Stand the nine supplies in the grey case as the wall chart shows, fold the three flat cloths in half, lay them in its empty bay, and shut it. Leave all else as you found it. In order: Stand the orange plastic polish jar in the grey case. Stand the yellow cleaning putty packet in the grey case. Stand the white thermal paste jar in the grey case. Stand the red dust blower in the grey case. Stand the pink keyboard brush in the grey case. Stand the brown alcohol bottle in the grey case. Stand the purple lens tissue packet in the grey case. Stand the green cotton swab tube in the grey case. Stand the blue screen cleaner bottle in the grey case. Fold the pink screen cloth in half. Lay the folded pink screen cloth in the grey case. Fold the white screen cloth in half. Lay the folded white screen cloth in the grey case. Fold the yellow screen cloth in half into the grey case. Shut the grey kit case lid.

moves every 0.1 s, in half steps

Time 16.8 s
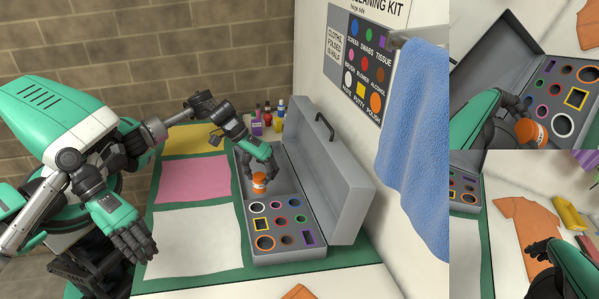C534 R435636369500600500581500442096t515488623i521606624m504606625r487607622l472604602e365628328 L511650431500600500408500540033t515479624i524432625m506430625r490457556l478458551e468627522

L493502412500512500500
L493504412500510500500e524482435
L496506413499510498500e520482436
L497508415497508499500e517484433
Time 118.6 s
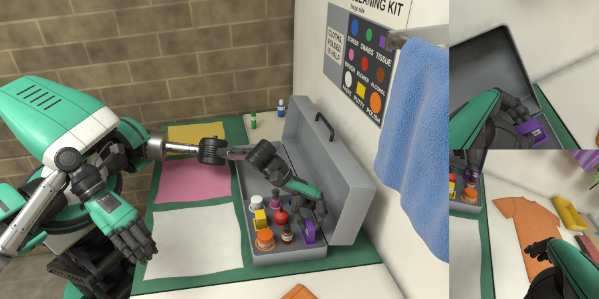C534 R435636370500600500581500442096t515488623i521606624m504606625r487607622l472604602e365628328 L538658392502595469400501496013t514467624i523439625m506439625r490457556l478458551e477650474

L500500500
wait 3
Lt500493498i499504499m500504499
Lt500499500i500501500m500501500
Lt500501500i500499500m500499500
Lt500501500i500498500m500498500
L500500500t500501500i500498500m500498500
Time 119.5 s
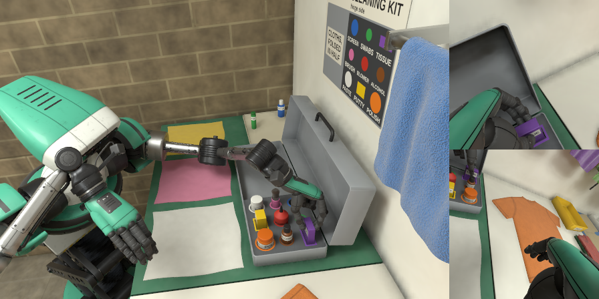C534 R435636370500600500581500442096t515488623i521606624m504606625r487607622l472604602e365628328 L538658392502595470400501496017t514469625i523437625m506438626r490457556l478458551e477650474

Lt500502500i500497500m500497500
Lt500507500i500493500m500493500r500502502l500501502
Lt500508500i500492500m500492500r500501504l500501503
Li500495500r500503504l501502506
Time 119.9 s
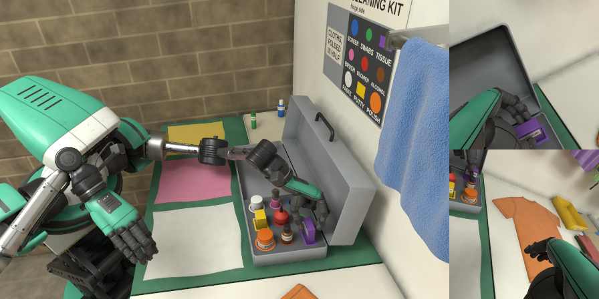C534 R435636370500600500581500442096t515488623i521606624m504606625r487607622l472604602e365628328 L539658392502595470400501496030t514475625i523430625m506431626r490458558l478459552e477650474

Lm500497499r500501505l500501504
Lr500500504l500500502
Lr500500504l500500502
Lt501500500r500500502
